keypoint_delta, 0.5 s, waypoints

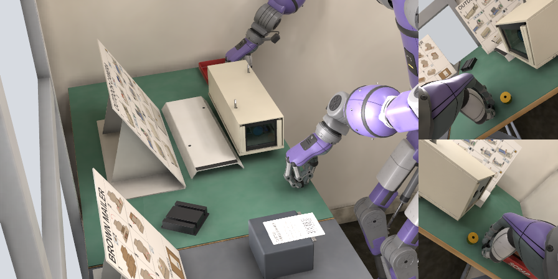R 36 983 1916, 0 100 0, -97 0 -23, 7, tips 15 36 124, 24 58 125, 6 58 125, -10 42 56. L 169 983 1352, 0 100 0, 97 0 23, 6, tips 15 -35 124, 24 -57 126, 6 -56 124, -10 -42 56. Base. Camera 959, -3 53 85, 100 6 0

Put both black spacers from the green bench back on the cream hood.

R500473500494501499507500502t501510497i499495498m500495498r500500500 L500473500493500498506500501t501490497i499506498m500503499r500500500 B500500500
